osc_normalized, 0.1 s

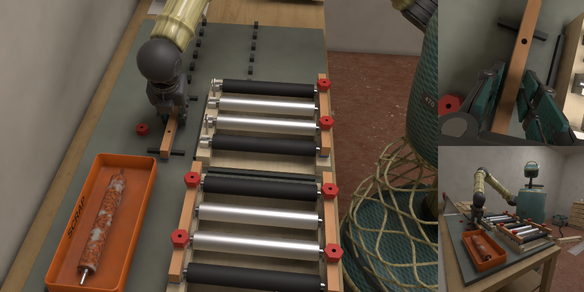R 763 -206 54, -19 -37 -91, -90 44 0, 30. Base. Camera 977 692 814, -25 -68 -69, -94 34 0

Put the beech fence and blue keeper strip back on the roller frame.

[0.000, -0.002, 0.003, 0.000, 0.000, 0.000, 1.00, 0.000, 0.000, 0.000]
